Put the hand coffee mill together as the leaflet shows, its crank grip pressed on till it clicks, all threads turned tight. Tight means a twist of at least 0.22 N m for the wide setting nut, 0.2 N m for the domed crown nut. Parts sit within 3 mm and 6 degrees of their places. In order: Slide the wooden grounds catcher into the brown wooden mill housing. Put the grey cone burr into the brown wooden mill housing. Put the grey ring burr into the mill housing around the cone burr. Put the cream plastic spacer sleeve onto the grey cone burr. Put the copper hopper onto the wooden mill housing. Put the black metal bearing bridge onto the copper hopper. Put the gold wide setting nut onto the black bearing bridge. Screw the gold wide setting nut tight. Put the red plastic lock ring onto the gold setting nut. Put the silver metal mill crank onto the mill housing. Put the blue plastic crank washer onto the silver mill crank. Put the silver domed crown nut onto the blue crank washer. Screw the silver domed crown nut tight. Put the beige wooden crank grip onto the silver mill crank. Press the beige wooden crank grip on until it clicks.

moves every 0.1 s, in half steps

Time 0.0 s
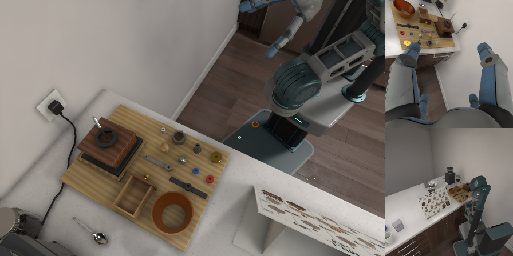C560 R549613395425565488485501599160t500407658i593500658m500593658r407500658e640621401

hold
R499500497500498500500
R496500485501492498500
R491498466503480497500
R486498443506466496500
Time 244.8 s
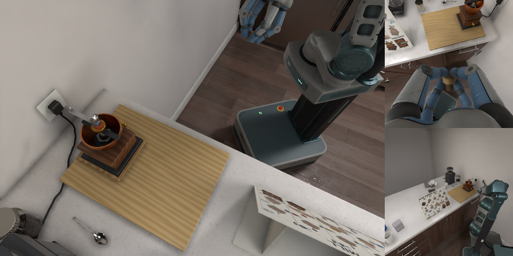C560 R544620397461582459488539591021t500484657i517500657m500524657r476500657e625584418

R496502474494486499500t499506497i492502496m497484493r516502493
R506508476494484499500t499506497i492502496m497484493r516502492
R517512481496484500500t499506497i492502496m497484493r516502492
R518514488496488500500t499506497i492502496m497484493r516502492
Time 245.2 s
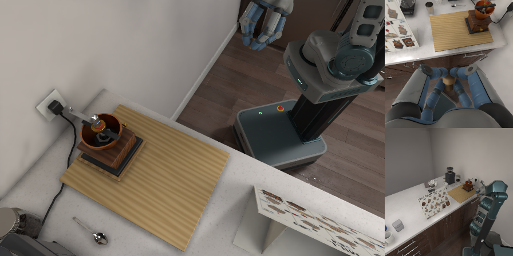C560 R546623392464581453478542588021t500484657i517500657m500524657r476500657e625584417

R511508494498492499500t499506498i492502497m497484493r516502493
Rt499506498i492502497m497484493r516502493
Rt499506497i492502496m497484493r516502493
Rt499506497i491502496m497484493r516502493
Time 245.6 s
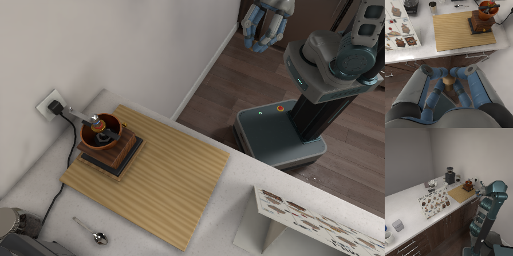C560 R546623392465580452476542587022t500484657i517500657m500524657r476500657e626584417

Rt499506497i491502496m497484493r516502493
Rt499506497i492502496m497484493r516502492
Rt499506497i492502496m497484493r516502492
Rt499506497i492502496m497484493r516502492
Ri492502496m497484493r516502493
Ri492502496m497484493r515502493 B505500499
Ri492502496m497484493r515502493 B513500498
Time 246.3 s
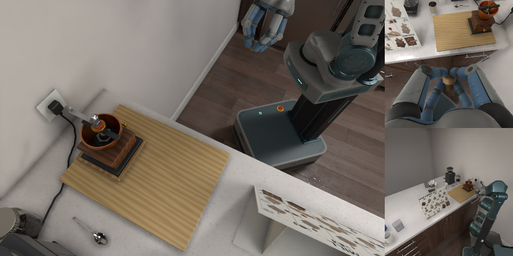C560 R546623392465580452476542587021t500484657i517500657m500524657r476500657e625584417

Ri492502496m497484493r516502493 B523500497
Ri492502496m497484493r516502493 B532500495
Ri492502496m497484493r516502493 B540500494
Rt499506497i492502496m497484493r516502492 B547500493
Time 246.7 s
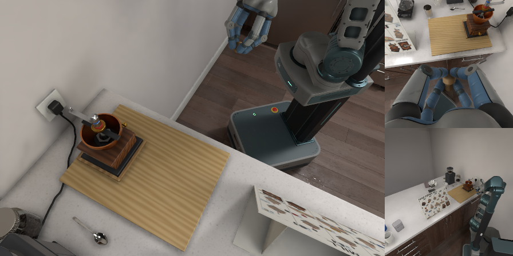C560 R535623390465580452477542588021t500484657i517500657m500524657r476500657e612584414

Rt499506497i492502496m497484493r516502492 B554500492
Rt499506497i492502496m497484493r516502492 B560499491
Rt499506498i492502496m497484493r516502493 B564499490
Rt499506498i492502496m497484493r515502493 B566499491
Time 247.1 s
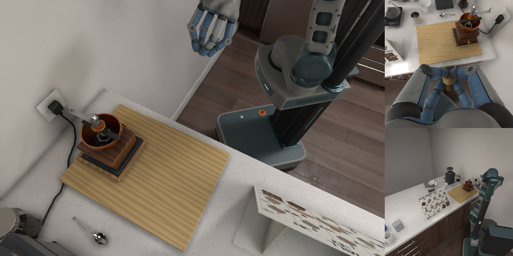C560 R505623386463580453480542588022t500484657i517500657m500524657r476500657e585584409

Rt499506497i492502496m497484493r515502493 B567499492
Rt499506497i492502496m497484493r516502493 B568499491
Rt499506497i492502496m497484493r516502493 B567499492
Rt499506497i492502496m497484493r516502493 B564499492
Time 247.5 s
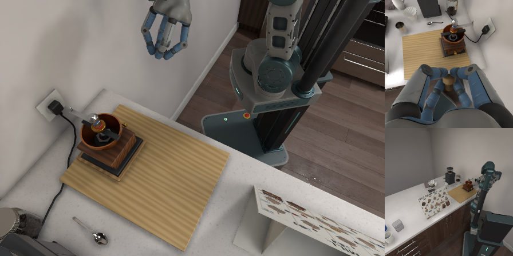C560 R474623383462580454482542589021t500484657i517500657m500524657r476500657e555584403

Rt499506497i492502496m497484493r516502492 B560500493
Rt499506497i492502496m497484493r516502492 B555500493
Rt499506497i492502496m497484493r516502492 B549500493
Rt499506497i492502496m497484493r515502493 B542500493
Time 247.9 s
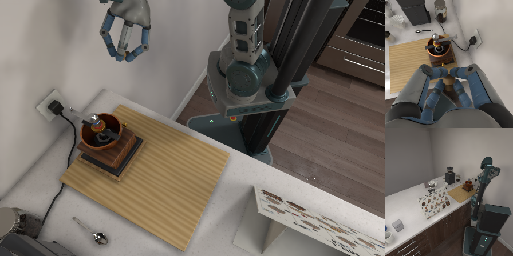C560 R449624381461581455484542589021t500484657i517500657m500524657r476500657e530584400

R504498502t499506497i492502496m497484493r515502493 B534500495
Rt499506498i492502497m497484493r515502493 B525500496
Rt499506498i492502497m497484493r515502493 B515500498
Rt499506497i492502496m497484493r515502493
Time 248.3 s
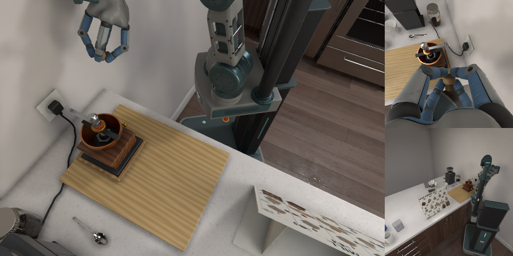C560 R437624381461581455486542589022t500484657i517500657m500524657r476500657e519584398

Rt499506497i491502496m497484493r515502493
Rt499506497i491502496m497484493r515502493
Rt499506497i492502496m497484493r515502493
Rt499506497i492502496m497484493r515502493
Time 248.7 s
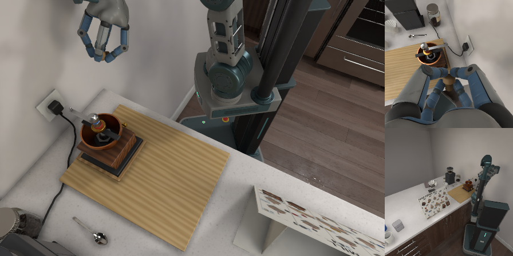C560 R437623381461580455485542589021t500484657i517500657m500524657r476500657e519584398

Rt499506497i492502496m497484493r515502493
Rt499506497i492502496m497484493r515502493
Rt499506497i492502496m497484493r515502493
Ri492502496m497484493r515502493
Ri492502496m497484493r515502493
Ri492502496m497484493r515502493
Ri491502496m497484493r515502493
Ri491502496m497484493r515502493
Ri492502496m497484493r515502493
R500500500500500500500i492502496m497484493r515502493
Ri491502496m497484493r515502493
R499498497t499506498i491502496m497484493r515502493
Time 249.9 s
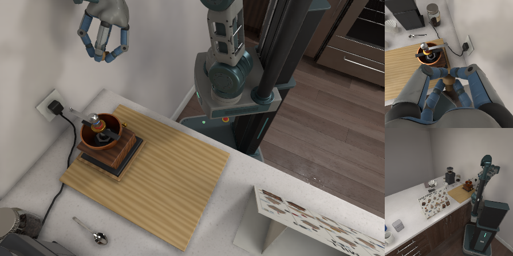C560 R437623381461580455485542589021t500484657i517500657m500524657r476500657e519584398

R496496494t499506498i491502496m497484493r515502493
R495496491t499506497i492502496m497484493r515502493e502504505
R496496489499500502500t499506497i491502496m497484493r515502493e503504503
R498496490t499506497i491502496m497484493r515502493e502498495
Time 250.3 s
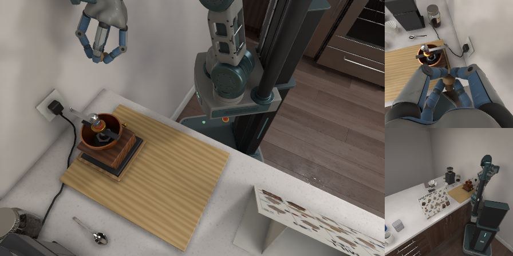C560 R437623379460580455485542589021t500484657i517500657m500524657r476500657e518584399

R495496487t499506497i491502496m497484493r515502493e501492487
R489496475497500501500t499506497i491502496m497484493r515502493e501492483
R487494464t499506497i491502496m497484493r515502493e504494482
R485494454497500503500t499506497i491502496m497484493r515502493e505494483
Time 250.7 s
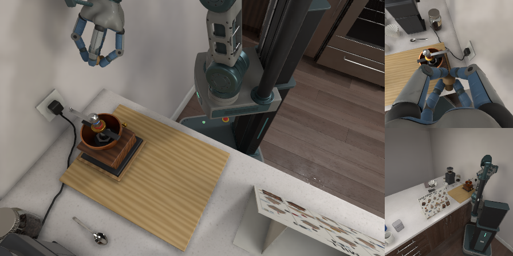C560 R435622374460579454485543589021t500484657i517500657m500524657r476500657e519583395

R484494452497502503500t499506497i491502496m497484493r515502493e510494482
R487494451496502505500t499506497i490502495m497484492r516502492e511494485
R489494449496500505500t499508496i488503494m497482491r518502491e513496486
R489494449496500505500t499509495i486503493m497480490r519502490
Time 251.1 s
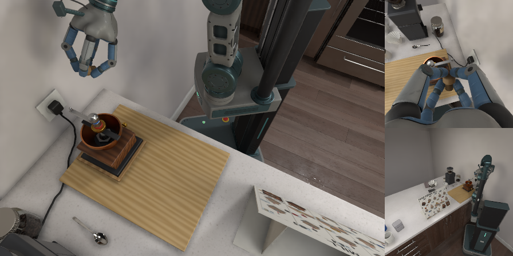C560 R432621363458577453484545588021t500484657i517500657m500524657r476500657e520582392

R490496452494502504500t499510495i486503492m497480490r519503490
R497496453493502506500t499509496i486503493m497481491r518503491
R500496454495500507500t499509496i486503493m497481491r518503491
R501498457496500505500t499509496i486503493m497481491r518503491e520504509
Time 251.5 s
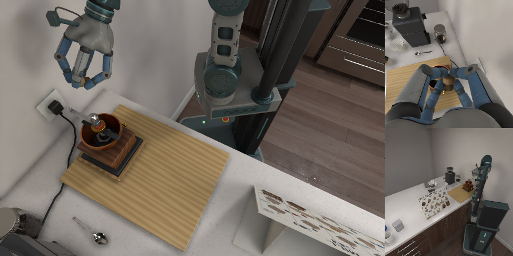C560 R430620353455574450483548586021t500484657i516500657m500524657r476500657e524582391

R503502462496500505500t499509496i486503493m497481491r518503491e520506520
R510504467493502506500t499508496i488503494m497483492r517503492e524506530
R508504471493502506500t499509496i486503493m496481491r518503491e527502538
R497500501500500500500t499509496i486503493m496481491r518503491e500500500
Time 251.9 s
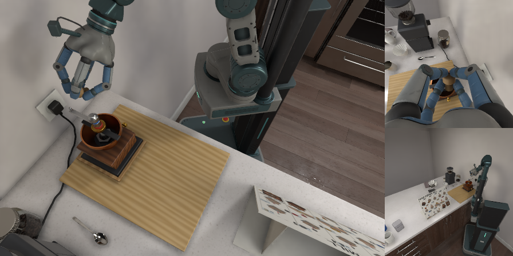C560 R431621345453570447482551584021t500484657i516500657m500524657r476500657e527585393

Rt499509496i486503493m496481491r518503491
Rt499509495i486503493m496481491r518503491
Rt499509495i486503493m496481491r518503491
Rt499509496i486503493m496481491r518503491
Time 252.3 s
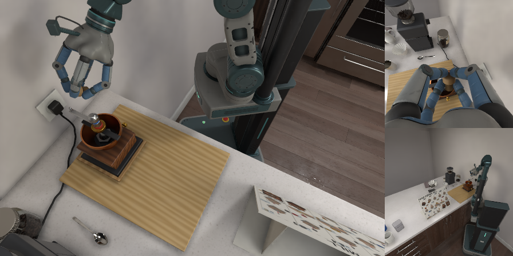C560 R431620347453571448482550585021t500484657i516500657m500524657r476500657e526584392

Rt499509496i486503493m496481491r518503491e494516499
R491506505493498506500t499505498i492503496m497486494r513503494
R484512512480496515500i492503496m497486494r513503494
R476514520471494522500t499505497i492503496m497485493r515502493
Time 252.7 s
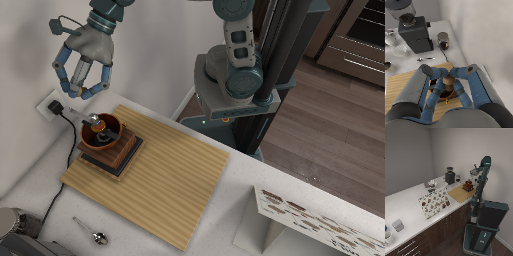C560 R429621347451566443479554581021t500484657i517500657m500524657r476500657e526586393

R473518521470494524500t499506497i491503496m497483492r516502492
R472520518470494524500t499508496i489503494m497482491r518503491
R474522515470494524500t499509496i487503493m496480490r519503490e473502512
R475522513470494524500t499509496i486503493m496480490r520503490e460504511
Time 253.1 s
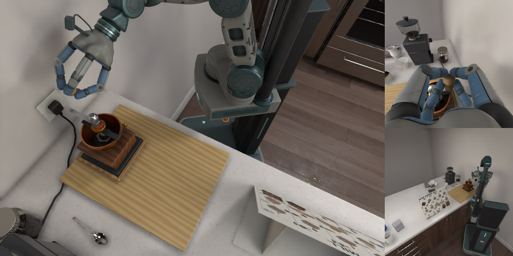C560 R423625351444542429465566567021t500484657i516500657m500524657r477500657e524587397

R474526508468494523500t499508496i488503494m496483492r517503492
R479530504468494523500t499509496i486503493m496481491r518503491
R479530502470494524500t499509496i486503493m496481491r518503491
R479532497470494524500t499509496i486503493m496481491r518503491
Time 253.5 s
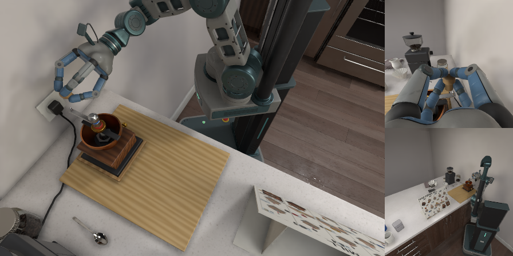C560 R418629352442515420450571550021t500484657i516500657m500524657r477500657e511592402

R477534497470494524500t499509496i486503493m496481491r518503491
R485526500477496518500t499509496i486503493m496481491r518503491
R494512499488498508500t499509495i486503493m496481490r518503491
R501502498t499507497i489503495m496483493r516503493
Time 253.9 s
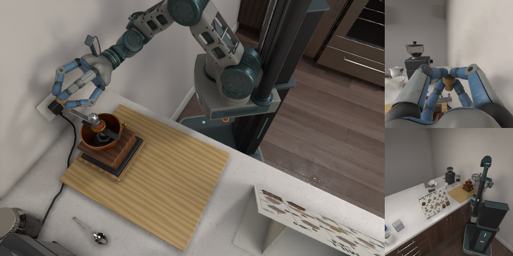C560 R415634352443495418440571537021t500484657i516500657m500524657r477500657e499601407

Rt499505498i492503497m497486494r513503495
R498500499500500500500t499505498i492503497m497486494r513503494
R500502500t499506497i492503496m497484492r516503492
R500504500t499506497i492503496m497484493r516503493
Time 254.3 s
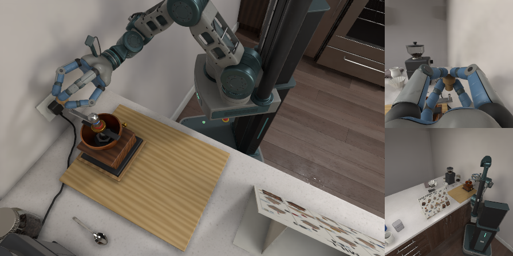C560 R415634351444495418440571537022t500484657i517500657m500524657r476500657e499602407

R499508502i492503496m497484493r515503493
R499510502i492503496m497484493r515503493
R499512502i492503496m497484493r515502493
R500510500t499506498i492503496m497484493r515503493
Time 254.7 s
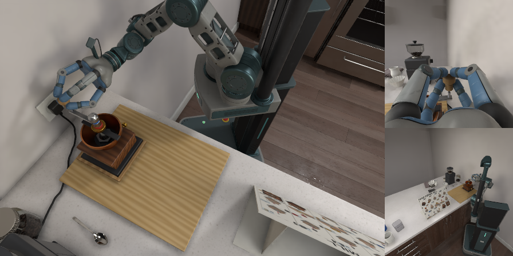C560 R415636352444495418440571537021t500484657i517500657m500524657r476500657e498603408

R500510500t499506498i492503496m497484493r515502493
R500510500t499506497i492503496m497484493r515502493
R500510500t499506497i492503496m497484493r515502493
R500510500t499506497i492503496m497484493r515502493
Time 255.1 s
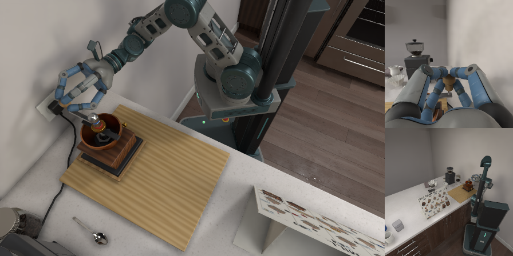C560 R415638352444495418440571537021t500484657i517500657m500524657r476500657e497604408

R500510500t499506497i492503496m497484493r515503493
R499508502t499506497i492503496m497484493r515503493e501510503
R499508502t499506497i492503496m497484493r515503493e503510503
Rt499506497i492503496m497484493r515502493
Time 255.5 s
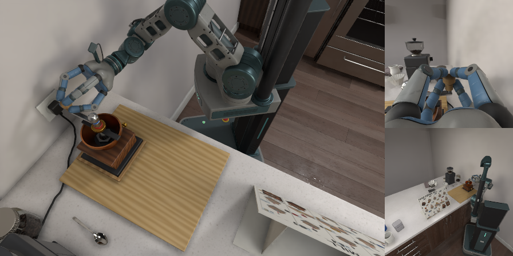C560 R415640352444495418440571537021t500484657i517500657m500524657r476500657e497606408

Rt499506497i492503496m497484493r515503493
Rt499506497i492503496m497484493r515503493
Rt499506497i492503496m497484493r515503493
Ri492502496m497485493r514502493
Rt500503499i496501498m498493497r507501497
Rt500499500i501500500m500501500r499500500
Rt500497500i502500500m500502500r498500500
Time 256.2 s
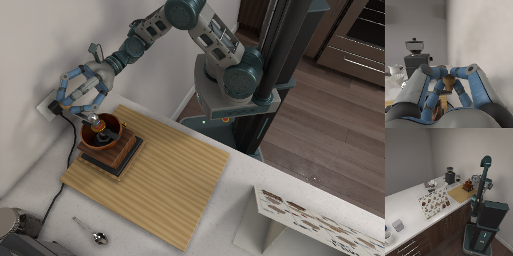C560 R415640352444495418440571537024t500483657i518500657m500526657r475500657e497606408

Rt500496500i504500500m500504500r496500500
Rt500487500i512500500m500509500r491500500
Rt500489500m500509500r490500500
Rm500506500r493500500
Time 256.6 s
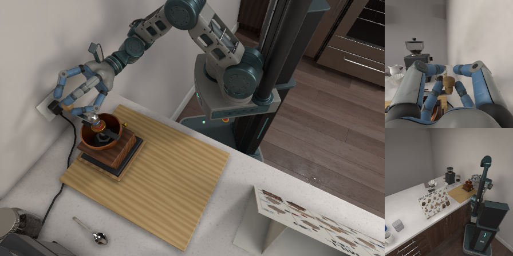C560 R415640352444495418440571537044t500471657i528500657m500534657r468500657e497606409

Rm500501500r495500501
Rm500496500r496500501
Rm500495500r495500501
hold
Rr495500501
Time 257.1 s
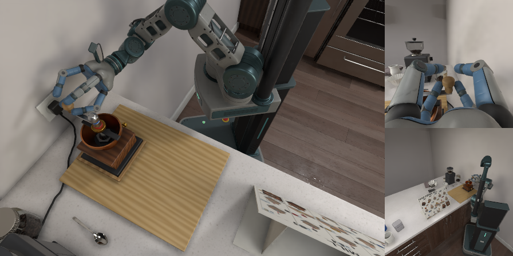C560 R415640352444495418440571537042t500470657i530500657m500531657r466500657e497606409

Rr495500501
Rr494500502
hold
R503500503502502501500r494500502
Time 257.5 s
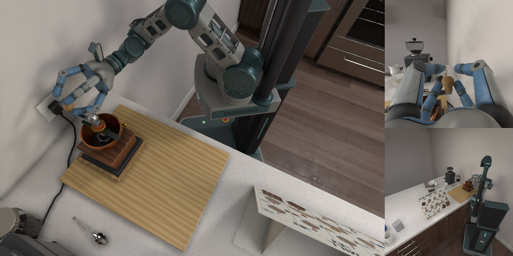C560 R415640352444495418440571537041t500470657i530500657m500530657r465500657e497606409

R511500514504504500500
R516494522513502501500r495500501
R516486524524498506500r499500500
R511482520534492508500r506500499
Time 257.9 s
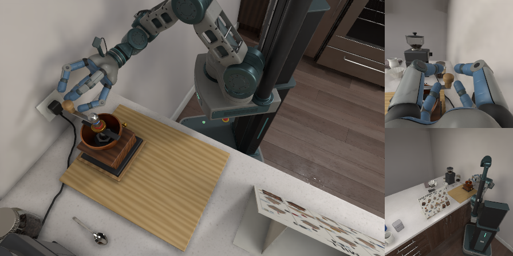C560 R418639356444504418439565545041t500470657i530500657m500530657r461500658e502602409

R505476513541490511500r509500499
R501472507546488514500r508500499
R499468502549488517500
R496468498549488517500
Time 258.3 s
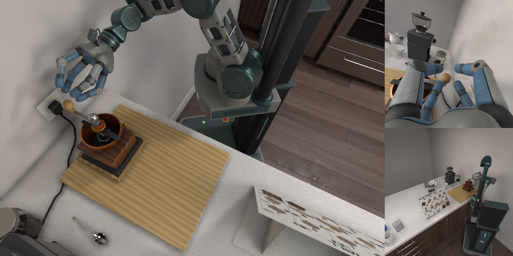C560 R419633357449526418428540557041t500470657i530500657m500530657r469500657e508595406

R494470493549488517500
R492474488551486518500e517490477
R492478483557484525500
R493478482560482528500
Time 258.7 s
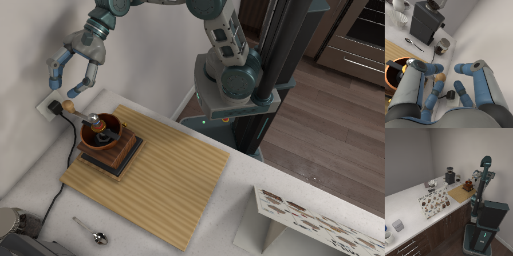C560 R417629355451549428418504558041t500470657i530500657m500530657r469500657e511592401

R491480481559486526500
R488488482558492521500
R492494483556492516500
R495496487552494510500
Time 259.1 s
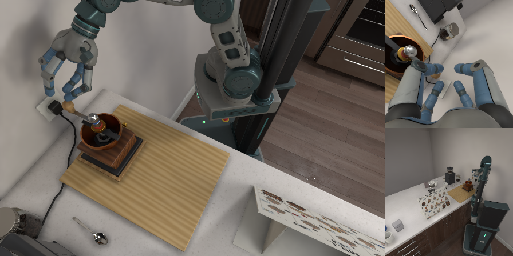C560 R415627352448568448416470545041t500470657i530500657m500530657r470500657e515590394

R493500490547496503500
R494500489542496499500
R493500490539496495500
R493502490536496492500
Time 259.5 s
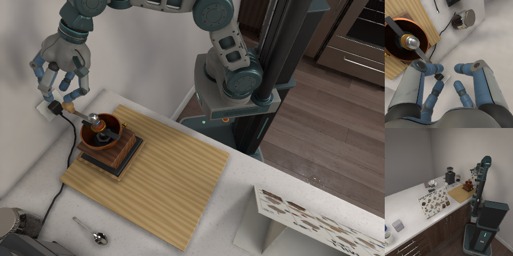C560 R414627351451582469414460531041t500470657i530500657m500530657r470500657e513590388

R494502493533498488500e459524464
R495504496529500484500
R497506497521500481500
R496508498518498479500
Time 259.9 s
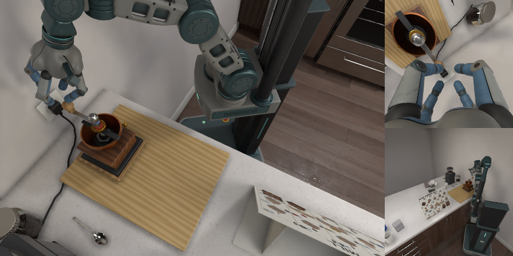C560 R414628350462591485409465523041t500470657i530500657m500530657r470500657e503595382

R497510501517492477500
R498510499517484477500
R495512502516474479500
R497512503514466478500e449474517
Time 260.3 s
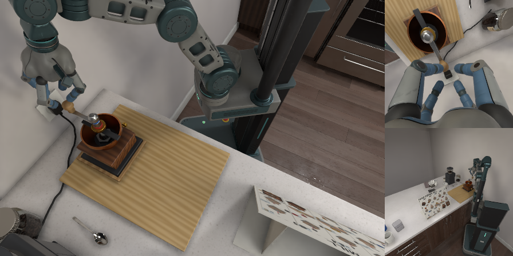C560 R414630350476597492403477509041t500470657i530500657m500530657r470500657e490593381

R499512502514462478500e444484517
R502512501514460478500e435500513
R499512502513456475500e430516504
R498510499510458478500
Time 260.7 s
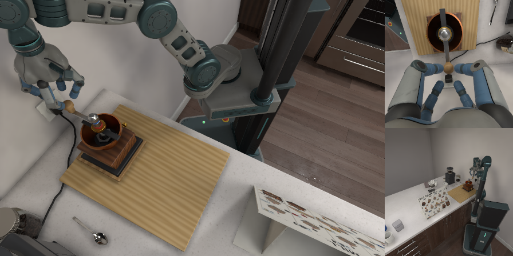C560 R414632351496600499403496475041t500470657i530500657m500530657r470500657e478593384

R499506497504476486500
hold
hold
hold
hold
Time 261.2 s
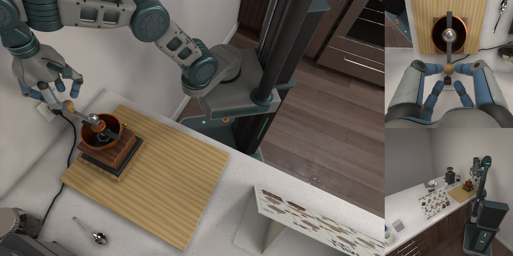C560 R414633351500600500405500469041t500470657i530500657m500530657r470500657e473595383

hold
R500518500t500498500i502500500m500502500r498500500e500516500
R501534498
R501540498
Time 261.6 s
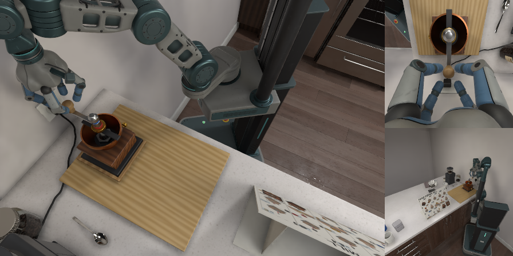C560 R414638350500600500405500469044t500468657i532500657m500532657r468500657e474597383

R502534501502498501500
R501520503
R500508500500500500500
hold
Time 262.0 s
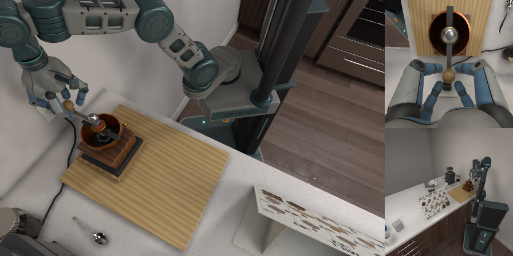C560 R414641350500600500405500468045t500468657i532500657m500532657r468500657e476595383

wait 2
Rt500504500i496500500m500495500r505500500
hold
Rt500504500i496500500m500495500r505500500
Rt500504500i496500500m500495500r505500500
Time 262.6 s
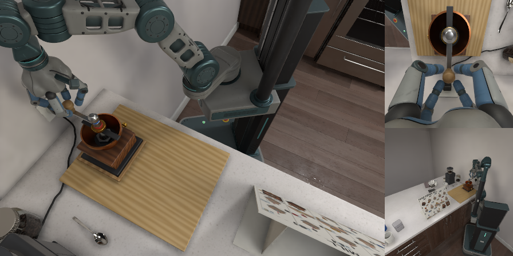C560 R414641350500600500405500468037t500472657i529500657m500528657r472500657e476595383

Rt500504500i496500500m500495500r505500500
Rt500504500i496500500m500495500r505500500
Rt500504500i496500500m500495500r505500500
Rt500504500i496500500m500495500r505500500
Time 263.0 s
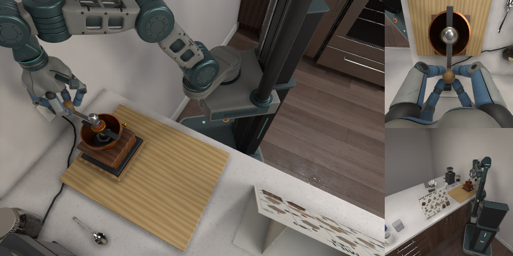C560 R414641350500600500405500468027t500477657i524500657m500523658r477500658e476595383

Rt500499500i496500500m500500499r500500499
Rt500501500i499500500m500498499r502500499
R500500500t500507497i492500496m500489495r511500495
Rt500512495i484500492m500481492r519500492
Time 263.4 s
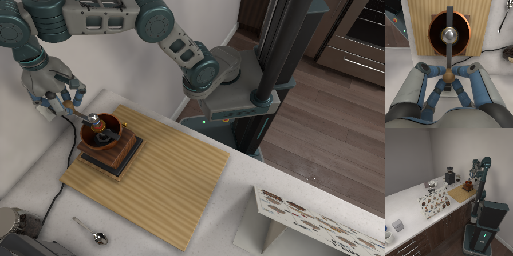C560 R414641350500600500405500468025t500478657i522500657m500522658r478500657e476595383

Ri483500491m500481491r519500491
Ri484500492
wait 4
R500502500
R500504500
R500506500
